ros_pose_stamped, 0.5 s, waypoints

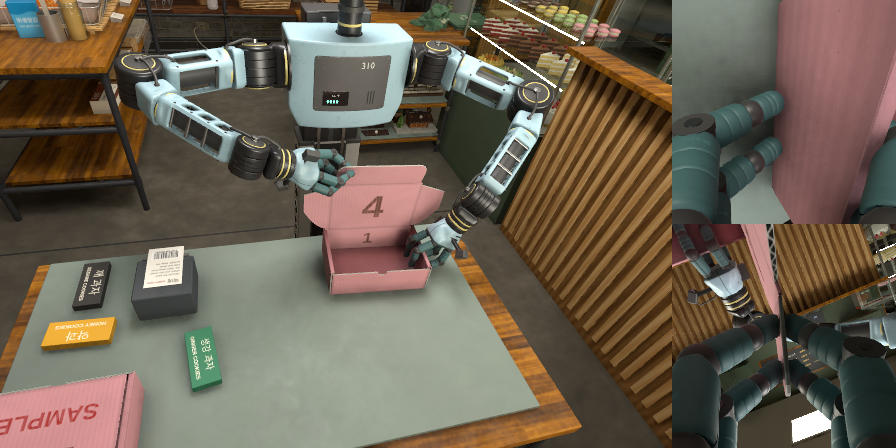R 383 -77 266, -15 92 -37, -93 0 38, 0, tips 19 -7 129, 19 5 130, -19 6 131, -19 -6 130. L 455 124 30, 0 -51 -86, -2 -86 51, 20, tips 18 28 130, 19 -8 128, -19 -8 128, -19 27 130. Base. Camera 1073 -290 776, -71 21 -67, 22 97 7
right_pose: {position: {x: 0.3826, y: -0.0770, z: 0.2660}, orientation: {x: -0.505, y: 0.655, z: 0.493, w: 0.268}}
right_gripper: {position: 0.0000}
right_thumb: {thumb_x: 0.0188, thumb_y: -0.0074, thumb_z: 0.1293}
right_index: {index_x: 0.0186, index_y: 0.0046, index_z: 0.1303}
right_middle: {middle_x: -0.0186, middle_y: 0.0062, middle_z: 0.1305}
right_ring: {ring_x: -0.0186, ring_y: -0.0058, ring_z: 0.1300}
left_pose: {position: {x: 0.4548, y: 0.1241, z: 0.0303}, orientation: {x: 0.965, y: -0.011, z: 0.003, w: 0.263}}
left_gripper: {position: 0.0197}
left_thumb: {thumb_x: 0.0183, thumb_y: 0.0283, thumb_z: 0.1298}
left_index: {index_x: 0.0186, index_y: -0.0076, index_z: 0.1284}
left_middle: {middle_x: -0.0186, middle_y: -0.0085, middle_z: 0.1283}
left_ring: {ring_x: -0.0186, ring_y: 0.0273, ring_z: 0.1302}
base: {forward: 0.0000, left: 0.0000, turn_left: 0.000}

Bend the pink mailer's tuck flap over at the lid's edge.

right_pose: {position: {x: 0.3933, y: -0.0755, z: 0.2509}, orientation: {x: -0.387, y: 0.689, z: 0.600, w: 0.123}}
right_gripper: {position: 0.0003}
right_thumb: {thumb_x: 0.0188, thumb_y: 0.0177, thumb_z: 0.1122}
right_index: {index_x: 0.0186, index_y: -0.0348, index_z: 0.0955}
right_middle: {middle_x: -0.0186, middle_y: -0.0337, middle_z: 0.0966}
right_ring: {ring_x: -0.0186, ring_y: 0.0334, ring_z: 0.0968}
left_pose: {position: {x: 0.4546, y: 0.1227, z: 0.0249}, orientation: {x: 0.964, y: -0.010, z: 0.003, w: 0.267}}
left_gripper: {position: 0.0162}
left_thumb: {thumb_x: 0.0183, thumb_y: 0.0272, thumb_z: 0.1299}
left_index: {index_x: 0.0186, index_y: -0.0056, index_z: 0.1274}
left_middle: {middle_x: -0.0186, middle_y: -0.0088, middle_z: 0.1293}
left_ring: {ring_x: -0.0186, ring_y: 0.0245, ring_z: 0.1301}
